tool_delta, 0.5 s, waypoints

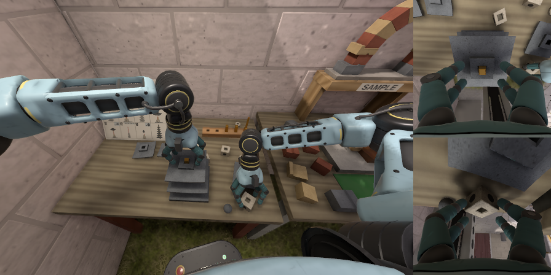R 149 512 174, 7 88 -47, 99 0 14, 50, tips 19 -33 131, 19 33 131, -19 34 131, -19 -33 131. L -65 361 251, 0 100 0, 100 0 -5, 58, tips 19 37 131, 19 -37 131, -19 -37 131, -19 38 131. Base. Camera 1253, 0 73 68, 100 0 0

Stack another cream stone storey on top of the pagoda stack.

R508500515500500500481t500511500i500491500m500492500r500509500 L534444478500500513481t500492500i500508500m500508500r500492499 B500500500
